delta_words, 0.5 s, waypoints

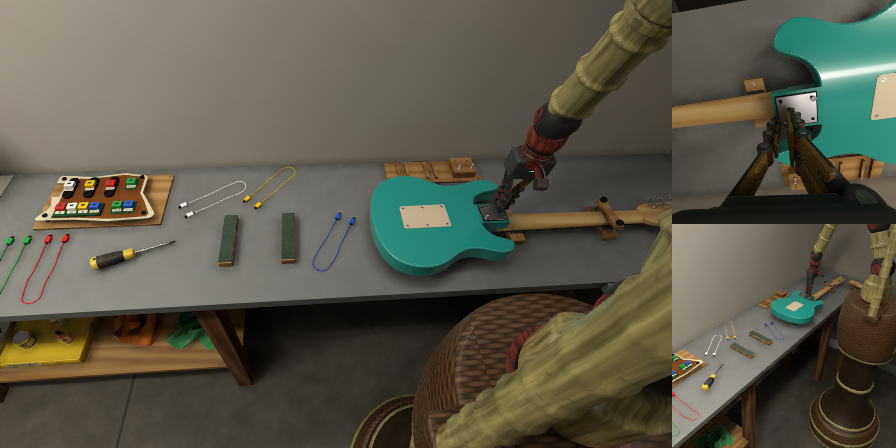R 467 726 658, 0 100 6, -100 0 2, 8. Base. Camera 832, 2 78 62, 100 -3 0

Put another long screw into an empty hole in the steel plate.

R left 6 down 1 away 4 tipnear 4 cw 56 tipleft 2 close 8 B500500500
